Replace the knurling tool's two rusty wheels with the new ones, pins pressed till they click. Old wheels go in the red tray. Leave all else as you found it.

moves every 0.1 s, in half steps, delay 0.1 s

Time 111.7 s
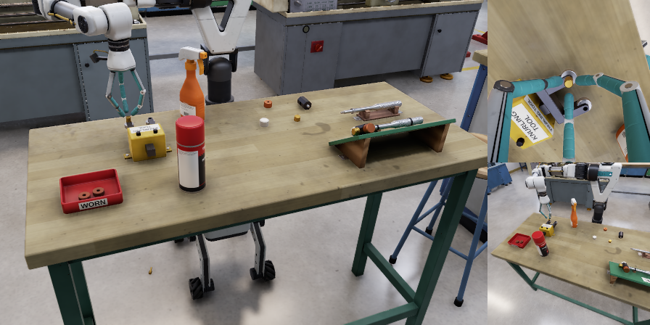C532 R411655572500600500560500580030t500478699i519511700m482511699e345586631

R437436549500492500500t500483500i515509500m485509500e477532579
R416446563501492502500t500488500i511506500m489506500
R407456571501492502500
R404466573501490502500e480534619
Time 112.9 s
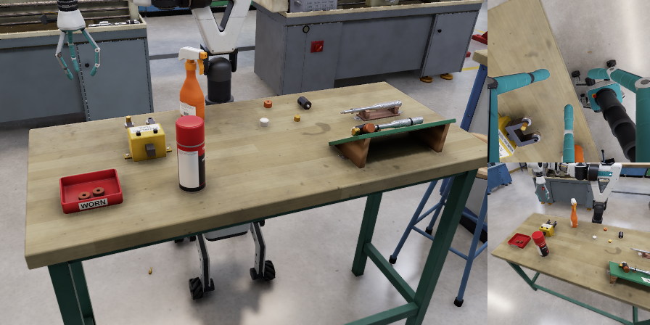C532 R364637605500600500547500589065t500461699i534520700m466519699e341581690

R428482555500490500500
R446486540500492500500
R462490528500492500500
R481494515
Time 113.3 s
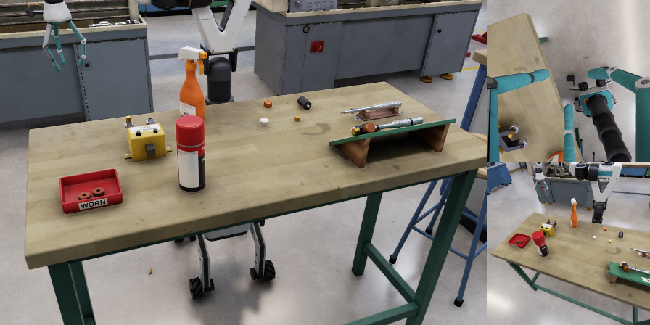C532 R354635612501600500542500591065t500461699i534520700m466519699e344579699

hold
hold
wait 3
R503498497
R505498496
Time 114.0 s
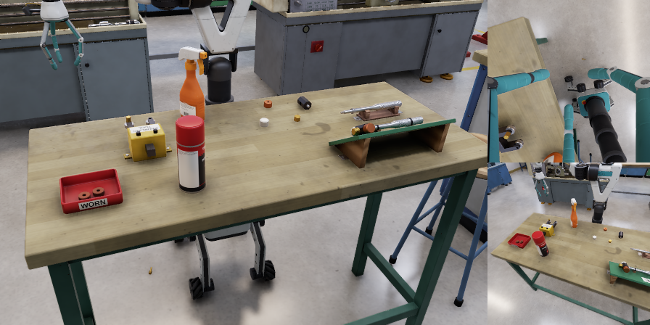C532 R352635614500600500541500591065t500461699i534520700m466519699e345579701

hold
hold
R504498498
hold
hold
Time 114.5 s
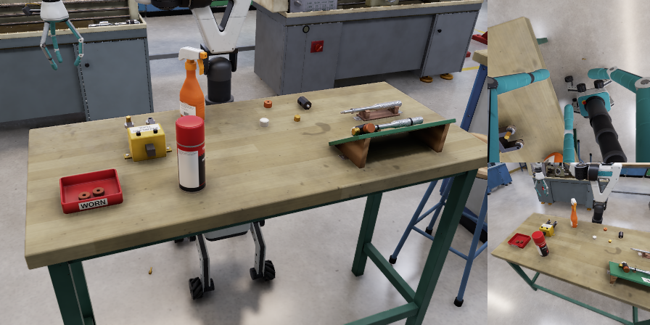C532 R352635613500600500541500591065t500461699i534520700m466519699e345579701

B497500500
B489500500
B478500500
B466500500
